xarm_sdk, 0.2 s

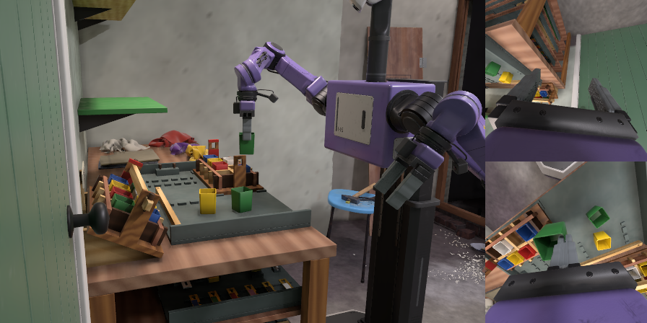R 426 -169 237, -1 -2 -100, 35 94 -2, 2. L 339 446 210, 52 -24 -82, 42 91 0, 94. Base. Camera 920 1124 470, -34 -91 -23, -94 35 1
right.set_servo_cartesian([426.0, -169.1, 236.8, -178.8, 0.0, 159.3])
right.set_gripper_position(16)
left.set_servo_cartesian([339.4, 446.1, 209.8, -180.0, 34.8, 155.0])
left.set_gripper_position(850)
base.move(0.0, 0.0, 0.0)

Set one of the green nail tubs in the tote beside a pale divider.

right.set_servo_cartesian([442.9, -231.0, 238.7, -178.1, -0.1, 169.8])
right.set_gripper_position(1)
left.set_servo_cartesian([339.7, 445.9, 209.8, -180.0, 34.7, 155.0])
base.move(0.0, 0.1, 0.0)
